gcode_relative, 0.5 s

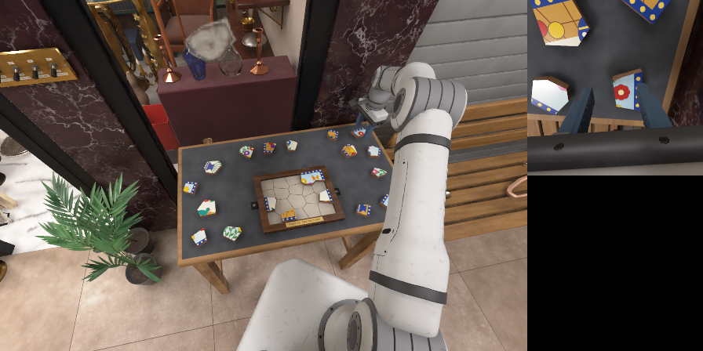R 755 134 49, 0 0 -100, 69 72 0, 48. Base. Head 26 57. Camera -13 181 739, 49 24 -84, 44 -90 0

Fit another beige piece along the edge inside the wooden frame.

G91 G1 X16.6 Y-1.9 Z-7.1 A-0.3 B-0.2 C1.2 S47.8
